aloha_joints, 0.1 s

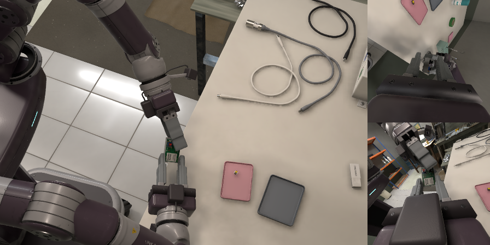R joints -3 71 4 68 -104 -95 54, 501 49 145, -29 95 -8, 92 26 -30, 34. L joints 6 33 1 125 105 42 116, 504 93 161, 49 -60 -63, 39 -49 78, 40. Torso joints 714. Camera 686 -344 1123, -17 45 -88, 96 27 -5
[0.111, 0.571, 0.019, 2.180, 1.825, 0.736, 2.028, 0.43, -0.050, 1.235, 0.064, 1.186, -1.820, -1.653, 0.936, 0.36, 0.714]

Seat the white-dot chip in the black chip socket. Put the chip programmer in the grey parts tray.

[0.107, 0.578, 0.019, 2.172, 1.828, 0.734, 2.030, 0.43, -0.050, 1.235, 0.064, 1.187, -1.819, -1.653, 0.936, 0.26, 0.714]
